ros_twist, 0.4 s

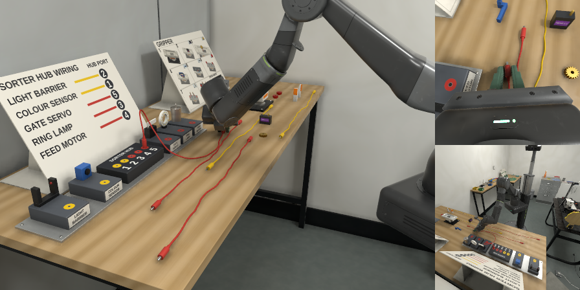R 728 195 17, 54 -46 -71, -65 -76 0, 18. Base. Camera -293 855 465, 78 -49 -39, -53 -85 0

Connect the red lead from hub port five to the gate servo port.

twist: {linear: {x: -0.002, y: 0.001, z: -0.002}, angular: {x: 0.00, y: 0.00, z: 0.00}}
gripper: {position: 0.000}
cmd_vel: {linear: {x: 0.000, y: 0.000}, angular: {z: 0.000}}
